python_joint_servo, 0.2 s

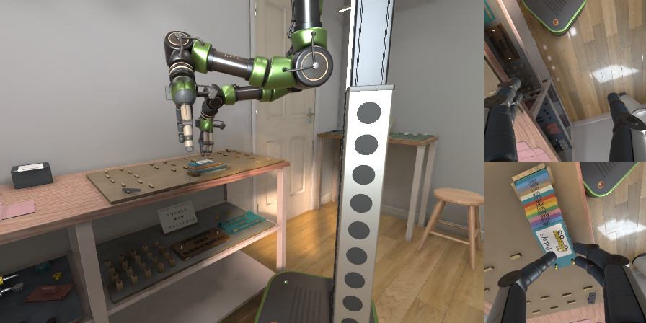R joints -37 7 79 -38 -75 -90, 484 15 109, 7 12 -99, -73 69 3, 26, tips 0 -22 145, 12 20 146, -12 21 146. L joints 22 -12 116 -42 -110 -89, 321 392 213, 0 0 -100, -58 82 0, 126, tips 0 75 145, 12 -74 147, -12 -74 147. Torso joints 839. Base. Camera -19 923 295, 33 -92 -22, -94 -34 -3
right.servo_j([-0.654, 0.121, 1.382, -0.662, -1.314, -1.570])
right.gripper.move(0.026)
right.move_thumb(0.000, -0.022, 0.145)
right.move_index(0.012, 0.020, 0.146)
right.move_middle(-0.012, 0.021, 0.146)
left.servo_j([0.383, -0.204, 2.032, -0.728, -1.916, -1.561])
left.gripper.move(0.126)
left.move_thumb(0.000, 0.075, 0.145)
left.move_index(0.012, -0.074, 0.147)
left.move_middle(-0.012, -0.074, 0.147)
torso.move(0.839)
base.move(0.000, 0.000, 0.000)

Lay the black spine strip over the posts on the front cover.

right.servo_j([-0.658, 0.066, 1.460, -0.641, -1.358, -1.466])
right.gripper.move(0.016)
right.move_thumb(0.000, -0.016, 0.144)
right.move_index(0.012, 0.015, 0.145)
right.move_middle(-0.012, 0.016, 0.145)
left.servo_j([0.382, -0.203, 2.030, -0.728, -1.916, -1.560])
base.move(0.000, 0.000, -0.001)
